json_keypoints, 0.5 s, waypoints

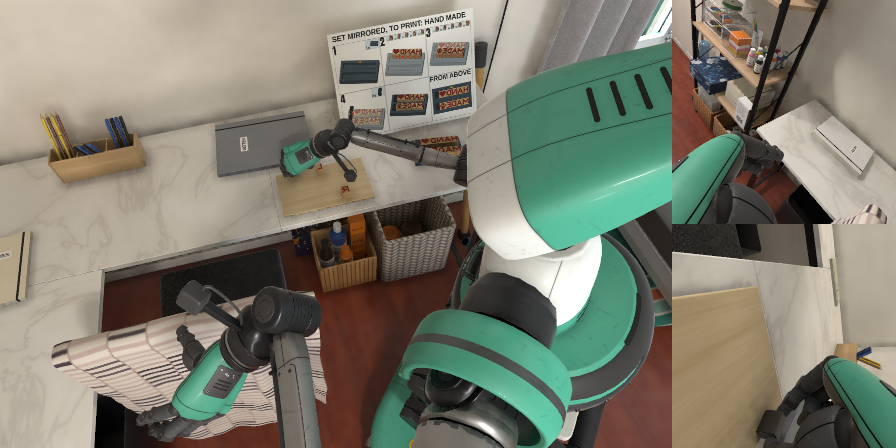R 678 -232 31, 53 -30 -80, 48 88 -1, 10, tips 15 29 125, 15 65 126, 6 43 74, -10 40 66, -22 39 60. L 410 394 378, 80 6 -60, 23 -95 22, 96, tips 15 12 123, 21 -106 124, 4 -106 125, -13 -107 122, -28 -104 102. Base. Camera 91 424 981, 33 -47 -81, -86 -51 -5
{"right": {"points": [615.0, -196.5, 126.2, 671.0, -245.3, 30.8, 685.7, -218.7, 30.6], "thumb": [15.3, 28.7, 124.7], "index": [15.1, 65.0, 126.0], "middle": [6.2, 43.2, 73.7], "ring": [-9.8, 40.0, 65.6], "little": [-21.7, 39.3, 59.5]}, "left": {"points": [314.5, 387.0, 449.9, 424.1, 339.4, 390.8, 396.8, 449.2, 365.5], "thumb": [15.0, 12.0, 123.1], "index": [21.1, -105.6, 124.2], "middle": [4.0, -106.2, 125.3], "ring": [-12.6, -106.9, 121.5], "little": [-28.1, -104.4, 102.2]}, "base": [0.0, 0.0, 0.000]}

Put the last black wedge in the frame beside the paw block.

{"right": {"points": [614.2, -196.5, 139.7, 672.7, -240.7, 44.2, 682.3, -223.2, 44.1], "thumb": [16.2, 41.3, 121.1], "index": [17.4, 52.7, 122.3], "middle": [6.2, 43.4, 69.1], "ring": [-9.8, 40.0, 60.9], "little": [-20.5, 39.3, 56.1]}, "left": {"points": [314.5, 387.1, 449.8, 424.1, 339.5, 390.8, 396.8, 449.3, 365.5]}, "base": [0.0, 0.1, 0.000]}
